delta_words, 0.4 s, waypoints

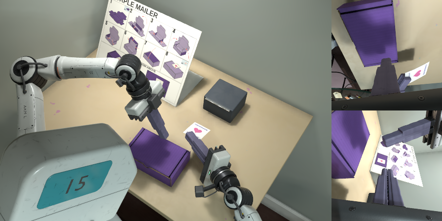R 64 959 655, -45 15 88, 17 -95 25, 0. L -21 952 661, 35 91 -23, 54 0 84, 0. Base. Camera 1087, -1 78 62, 100 1 0

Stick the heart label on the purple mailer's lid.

R left 87 down 23 near 37 tipnear 1 ccw 2 tipleft 1 close 1 L right 0 tipaway 0 B500500500
